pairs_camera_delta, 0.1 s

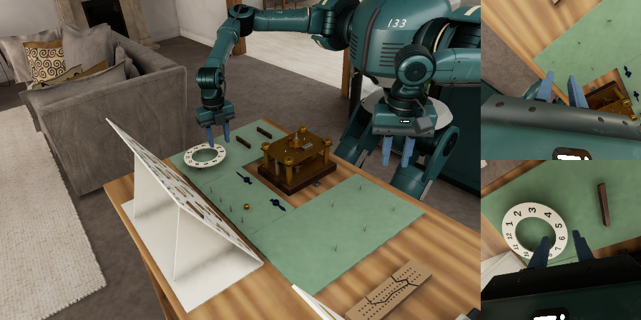R -67 -61 1106, 10 82 56, 91 -31 29, 42. L 331 -1 744, 10 82 57, -96 -7 27, 27. Base. Camera 621, -10 -82 -56

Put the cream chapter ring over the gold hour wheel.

R: position x=+1 y=+7 z=+6 | L: position x=+0 y=+0 z=+0 rotation rx=-0.1 ry=-0.1 rz=-0.1 | base forward=+0 left=+0 turn_left=+0.0
